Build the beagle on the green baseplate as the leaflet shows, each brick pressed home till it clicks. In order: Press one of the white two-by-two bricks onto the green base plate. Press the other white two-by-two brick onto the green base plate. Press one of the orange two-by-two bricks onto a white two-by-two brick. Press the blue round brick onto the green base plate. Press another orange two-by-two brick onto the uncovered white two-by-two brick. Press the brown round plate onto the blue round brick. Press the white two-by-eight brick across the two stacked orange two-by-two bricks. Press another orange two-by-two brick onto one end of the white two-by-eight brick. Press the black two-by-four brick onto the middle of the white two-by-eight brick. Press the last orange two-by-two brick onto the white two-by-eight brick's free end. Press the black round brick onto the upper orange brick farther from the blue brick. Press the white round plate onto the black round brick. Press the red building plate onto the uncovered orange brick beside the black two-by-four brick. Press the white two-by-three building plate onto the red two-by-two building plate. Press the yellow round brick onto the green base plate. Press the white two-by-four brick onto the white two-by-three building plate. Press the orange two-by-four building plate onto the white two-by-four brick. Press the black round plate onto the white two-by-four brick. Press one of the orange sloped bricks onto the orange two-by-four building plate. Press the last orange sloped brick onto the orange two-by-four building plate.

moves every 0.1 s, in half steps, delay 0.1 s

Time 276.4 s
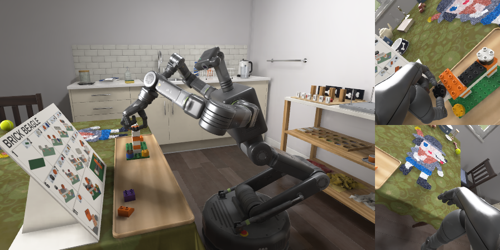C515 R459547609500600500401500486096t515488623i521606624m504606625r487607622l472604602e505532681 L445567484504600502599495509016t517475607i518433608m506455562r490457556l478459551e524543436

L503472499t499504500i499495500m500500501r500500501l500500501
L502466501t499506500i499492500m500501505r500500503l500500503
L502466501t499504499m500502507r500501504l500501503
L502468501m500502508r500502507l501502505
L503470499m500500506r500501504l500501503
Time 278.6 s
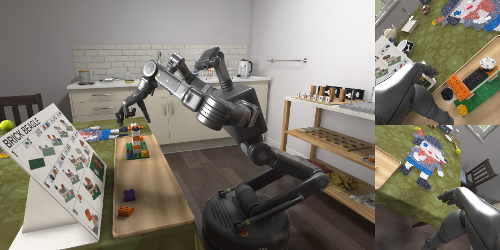C515 R459547609500600500401500486096t515488623i521606624m504606625r487607622l472604602e505532681 L445558485504600502599496514094t515508624i524401626m506399626r490460566l479461560e522538438

L501498506500464504500t500490500i500511500m500512500
L501498506498464503500t500489500i500511500m500512500
L502498504498464503500t500486500i500511500m500512500
L502498504498462503500t500488500i500511500m500512500e480482520
L502498504498464503500t500490500i500512500m500512500
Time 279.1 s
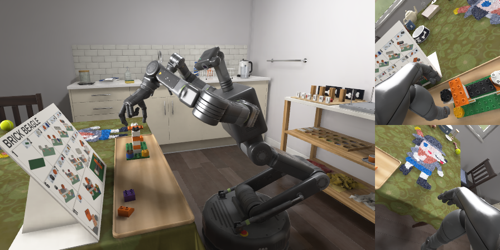C515 R459547609500600500401500486096t515488623i521606624m504606625r487607622l472604602e505532681 L445558486500600502589499545055t515489625i524419626m506418625r490460566l479461560e519535441

L501498506496464502500t500491500i500513500m500512500
L502498504496464502500t500490500i500506500m500511500e481478526
L502498504496464502500t500490500i500506500m500506500e483466530
L502498504496464502500t500496500m500504500e489462528
L501498506496464502500i500502500m500501500e485462533
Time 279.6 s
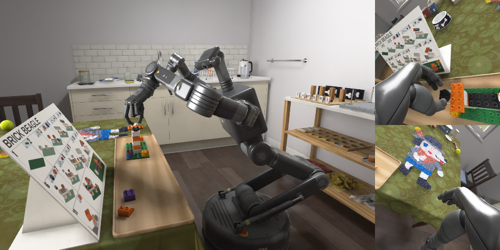C515 R459547609500600500401500486096t515488623i521606624m504606625r487607622l472604602e505532681 L445558487497600498569503572024t515473625i524434626m506435626r490460566l479461560e514529447

L500498504496464502500t500494499i499504499m500504499r500500499l500500499e485466533
L501496506496464502500t500498500i500501500m500501500r499500500l500499500e486466536
L502500504496464502500r499500500e486470536
L501500503497464501500r500500501e486468541
L501496503497464501500m500499500e487468542
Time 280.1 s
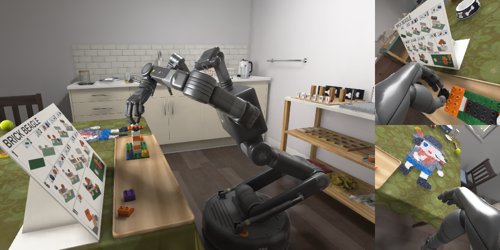C515 R459547609500600500401500486096t515488623i521606624m504606625r487607622l472604602e505532681 L444558488496600494541507591017t515469624i524437626m506438625r490460566l479461560e511520457

L502498504497466501500l500501500e484470547
L502500504494464501500e486476543
L501498503494464501500e481480547
L500498504497464501500e483482549
L500498504498464499500e486480551
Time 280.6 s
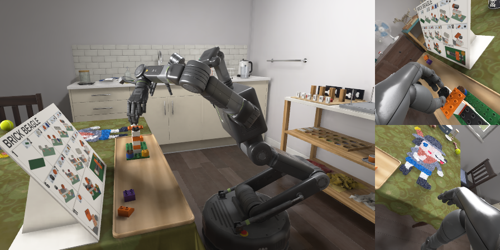C515 R459547609500600500401500486096t515488623i521606624m504606625r487607622l472604602e505532681 L444558489498599489509511599018t515470625i524437626m506437625r490460567l478461560e508512468

L502498504496464500500e487478556
L502498504496464500500e488478559
L501498503496466500500e490484556
L500500500498480499500
L501504498500494500500
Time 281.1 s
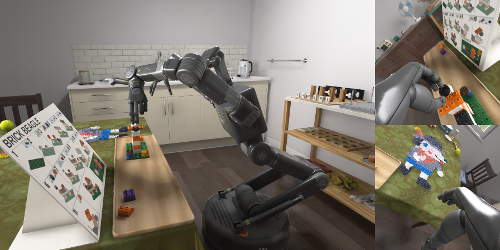C515 R459547609500600500401500486096t515488623i521606624m504606625r487607622l472604602e505532681 L444558490503599486476514596018t515470625i524437626m506437625r490460567l478461560e505506482

hold
hold
L503498499500500500500
L503498499
L503500499
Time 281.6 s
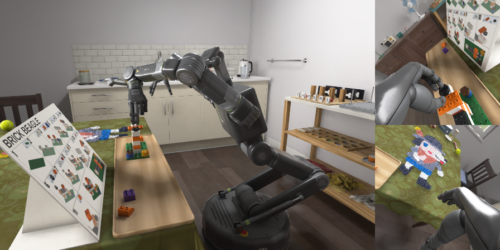C515 R459547609500600500401500486096t515488623i521606624m504606625r487607622l472604602e505532681 L444559490504599486474514595018t515470625i524437626m506437625r490460567l478461560e504506483

L501506498
L500514500
L500514500
L501512498
L504514498e499502502
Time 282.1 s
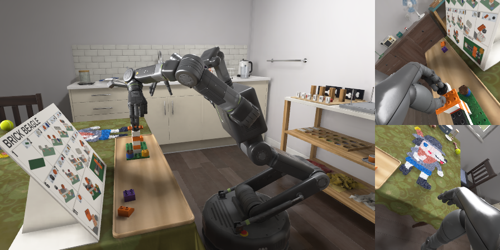C515 R459547609500600500401500486096t515488623i521606624m504606625r487607622l472604602e505532681 L444561490504599486474514595018t515470625i524437626m506437625r490460567l478461560e503507483

L504522498502500501500
L503526499503500499500
L502532497506500499500
L502532494508500498500i500500499
L501530491512502500500t499506501
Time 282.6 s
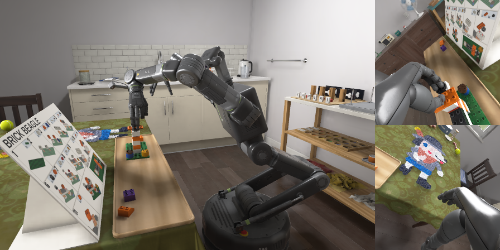C515 R460547609500600500401500486096t515488623i521606624m504606625r487607622l472604602e505532681 L444563491502599488473512596013t516465623i524437626m506436625r490460567l478461560e504507482

L503530492514502500500t499508502
L502528494514500500500t499509502
L500528496510500499500i500499501
Lt499509503m500499502
L502526501498500496500t499509503
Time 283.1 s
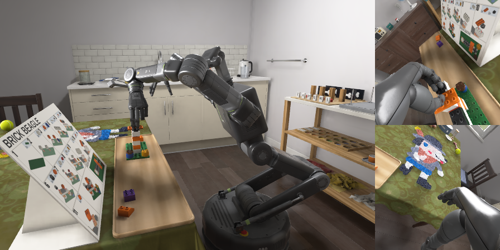C515 R459547609500600500401500486096t515488623i521606624m504606625r487607622l472604602e504532681 L444563490499600497473502596013t515466623i523439624m506438623r490460567l478461560e505508477

L501524503494500494500t499510503i500497501m501498503
L501520503494500494500i500497501
L502512501t499512503m500498502
L501504498503502499500t499513503i501498501m500498502
L502496497507502500500t499514503
